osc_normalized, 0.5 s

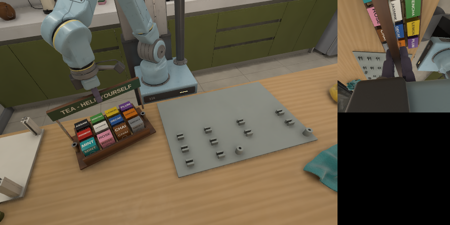R 447 -231 207, -1 1 -100, -96 -29 0, 11. Base. Camera 899 -95 555, -68 12 -72, 24 97 -6

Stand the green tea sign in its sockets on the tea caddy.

[-0.013, -0.035, -0.116, 0.000, 0.000, 0.000, 0.78, 0.000, 0.000, 0.000]
